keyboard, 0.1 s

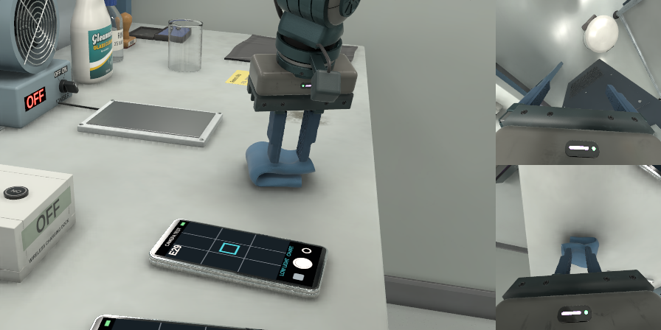R 68 265 643, -4 97 25, -98 2 -22, 26. L 250 219 -271, 0 100 0, 58 0 -82, 110. Camera 314, 3 41 91, 100 -7 0

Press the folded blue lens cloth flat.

R> f8
